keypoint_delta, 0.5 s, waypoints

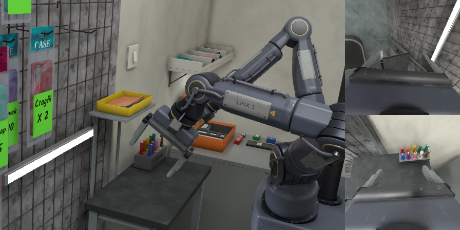R 91 508 1638, -66 72 22, 33 1 94, 110. L -6 423 1077, -45 87 22, -82 -50 28, 110. Base. Camera 713, 3 28 96, 99 -10 0

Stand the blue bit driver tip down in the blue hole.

R507492498500501500500502500 L500500500500500500500500500 B500500500
